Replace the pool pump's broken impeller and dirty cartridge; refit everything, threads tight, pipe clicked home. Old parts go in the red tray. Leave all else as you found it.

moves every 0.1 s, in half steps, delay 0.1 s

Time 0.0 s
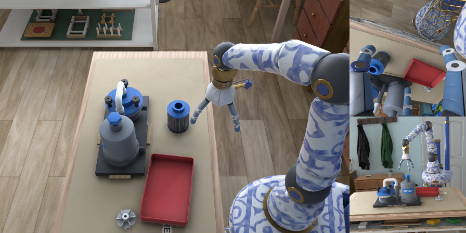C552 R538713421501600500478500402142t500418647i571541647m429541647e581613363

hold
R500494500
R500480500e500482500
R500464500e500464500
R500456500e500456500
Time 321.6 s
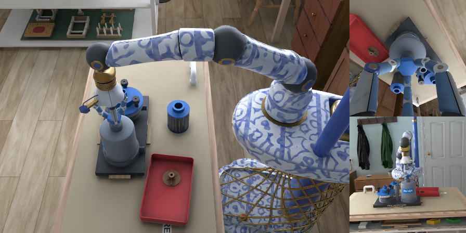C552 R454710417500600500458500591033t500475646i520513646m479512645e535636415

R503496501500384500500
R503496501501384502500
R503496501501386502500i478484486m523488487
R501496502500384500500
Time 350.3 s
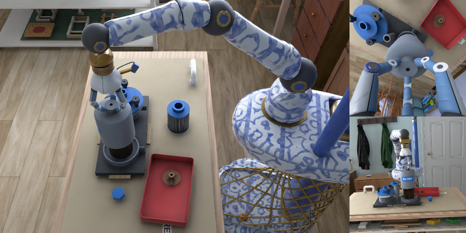C552 R455694416500600500497500400034t500476646i521512646m477513646e532635443

R511434501t500521490i472486483
R526430502
R534432508
R533444512
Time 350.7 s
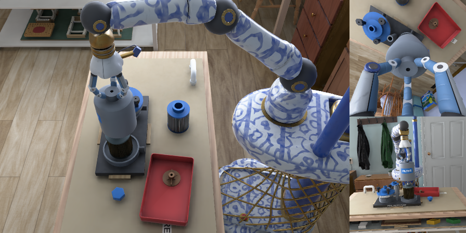C552 R459677417500600500497500400034t500476645i521512646m477513646e535630441

R531462525500498500500
R535478543e538466540
R539494561500500500500e546462552
R544508576e557458553
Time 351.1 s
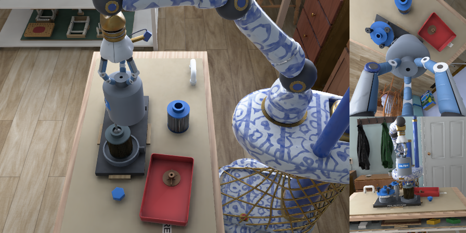C552 R465672424500600500498500400034t500476645i521512646m477513646e541624446

R548520583e564460548
R551530584
R548536581
R548538581
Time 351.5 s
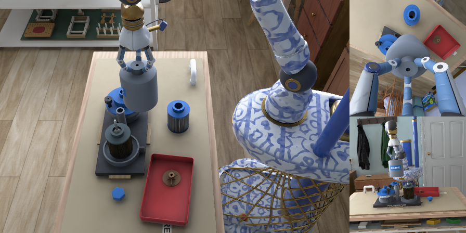C552 R477679445500600500498500400034t500476645i521512646m477513646e558614459

R548538581i471487483
R548540581
R546540577
R547542579
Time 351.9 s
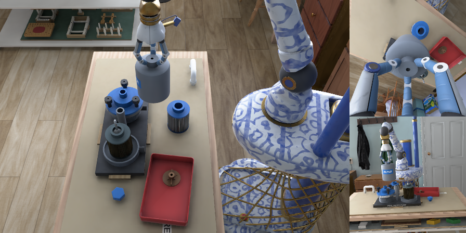C552 R486687461500600499498499400034t500476645i521512646m477513646e566611463

R544546576
R543554574
R538564565502500499500
R530576553
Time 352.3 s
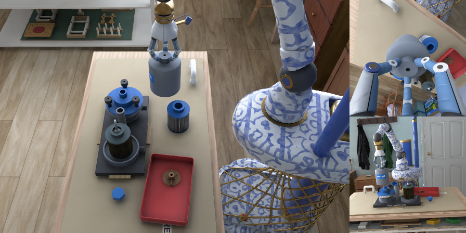C552 R495699477500600499498499400034t500476645i521512646m477513646e572610467

R524586543e493520538
R519590532
R514582523
R508570512
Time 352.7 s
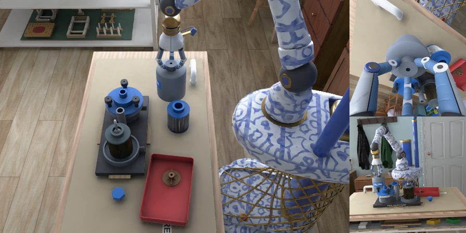C552 R500718486500600500498500400034t500476645i521512646m477513646e571614475

R504552505
R501532502
R500514500
hold
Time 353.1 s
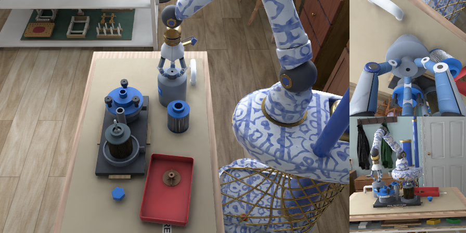C552 R501729487500600500498500400033t500476645i521512646m477513646e567618479

R502504499
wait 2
R500502500500502500500t500511496i485493494m516492494
Rt500501500i499500500m501500500
Rt500499500i501500500m499500500
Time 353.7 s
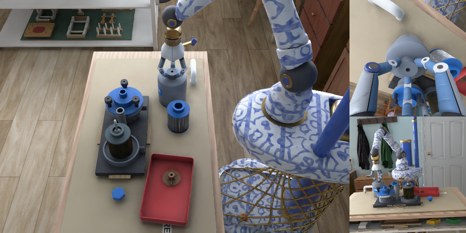C552 R501729487499600500497500400034t500476645i521512646m477513646e567618479

Rt500498500i501501500m499500500
Rt500498500i501501500m499500500
R502496499t500498500i502501500m498501500
R502480499t500491500i509505500m493505500
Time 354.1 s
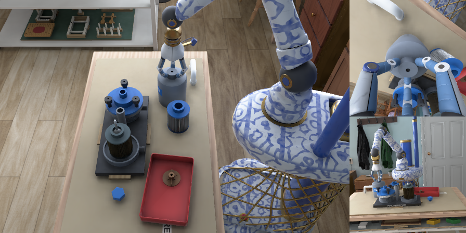C552 R501729487500600500497500400039t500473646i523514646m474514647e567618479

R499464498m493505500
R496452493m496503500
R489448485t500497500
R477460468
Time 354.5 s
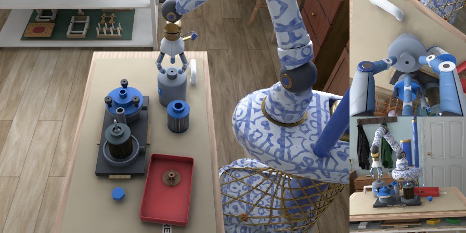C552 R500720486499600500497500400056t500465646i531518646m468518647e569615476

R467474450499498498500t500499501
R456482435
R448484424
R444482417
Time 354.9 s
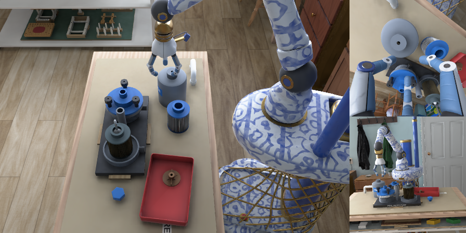C552 R491714472500600500498500400057t500463647i532518646m468518647e564615471

R444482417
R446482419
R447484421
R444482419
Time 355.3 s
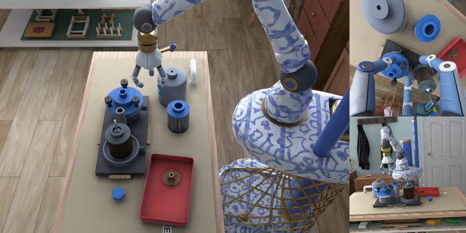C552 R480711456501600500498500400057t500463647i532518646m468518647e557618467

R444484419
R444484419
R446484419
R447488421499500503500
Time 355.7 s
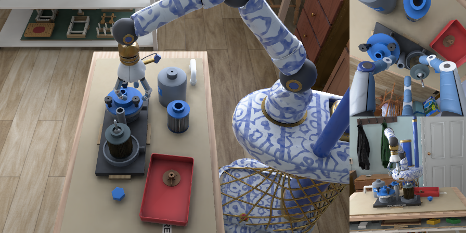C552 R468707438501600500498500400057t500463647i532518646m468518647e545623459

R449492426
R456498436
R467504450
R474506460
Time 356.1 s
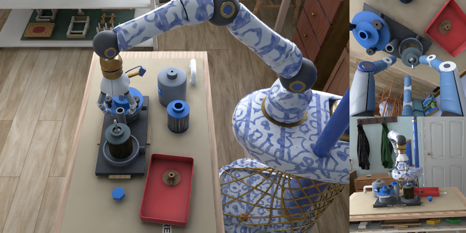C552 R458706422501600500498500400057t500463647i532519646m468518647e535632449

R479506469
R488504483
hold
R501498502
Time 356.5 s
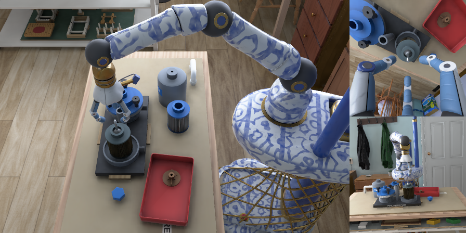C552 R454707417500600500498500400057t500463647i532518646m468518647e531637444

hold
hold
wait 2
R500522500
R499548498
